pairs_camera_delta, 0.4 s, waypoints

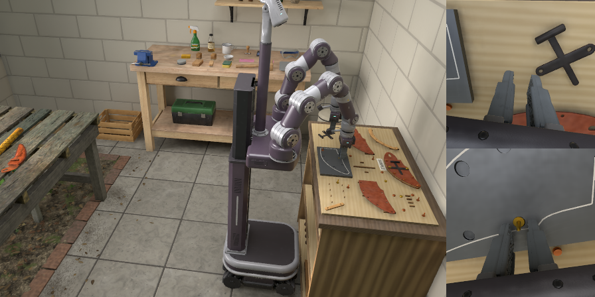R 625 36 1944, -1 85 53, 15 -52 84, 20. L 613 -105 2084, -1 85 53, 32 -50 81, 20. Base. Camera 1097, 1 -85 -53

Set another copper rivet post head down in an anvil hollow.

R: position x=+0 y=-4 z=-3 rotation rx=+0.1 ry=+0.1 rz=-0.1 | L: position x=+0 y=+0 z=+0 rotation rx=+0.1 ry=+0.0 rz=+0.0 | base forward=+0 left=+0 turn_left=+0.0
